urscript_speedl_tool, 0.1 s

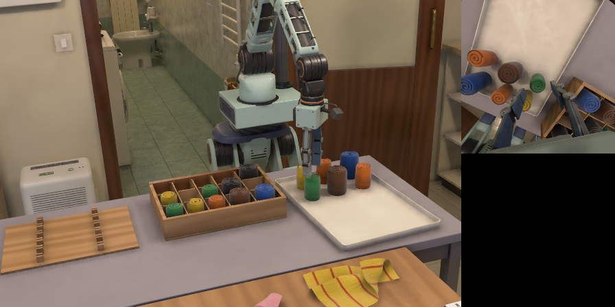R 196 685 1529, 0 100 0, -48 0 -88, 63. Base. Camera 801, -2 39 92, 100 5 0

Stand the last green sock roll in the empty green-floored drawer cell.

speedl(in_tool([0.000, -0.010, 0.050, 0.00, 0.00, 0.00]), a=5)
rq_move(139)
set_base([0.000, 0.000, 0.00])
